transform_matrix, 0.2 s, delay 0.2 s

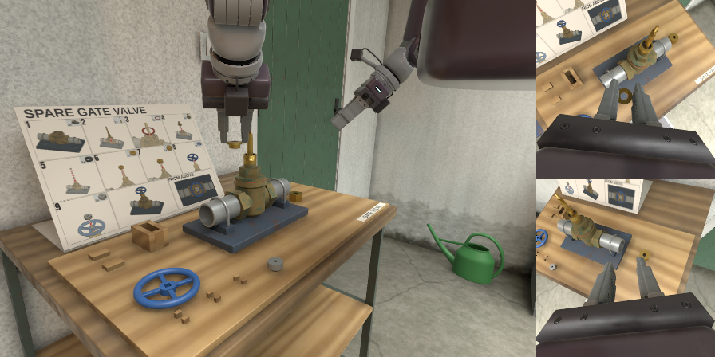R 391 -202 234, 61 36 -71, 52 -85 1, 35. L 424 115 232, 46 -42 -78, -68 -73 -1, 24. Base. Camera 46 492 297, 60 -75 -26, -78 -63 2
right matrix: 0.600 0.521 0.606 0.391 0.373 -0.853 0.364 -0.202 0.707 0.008 -0.707 0.234; gripper: 0.035
left matrix: 0.573 -0.680 0.457 0.424 -0.536 -0.733 -0.419 0.115 0.620 -0.005 -0.785 0.232; gripper: 0.024
base: 0.000 0.000 0.000

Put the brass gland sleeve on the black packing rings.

right matrix: 0.600 0.521 0.607 0.391 0.373 -0.853 0.364 -0.202 0.708 0.008 -0.707 0.235
left matrix: 0.485 -0.777 0.400 0.471 -0.602 -0.629 -0.492 0.036 0.634 -0.002 -0.773 0.267; gripper: 0.014
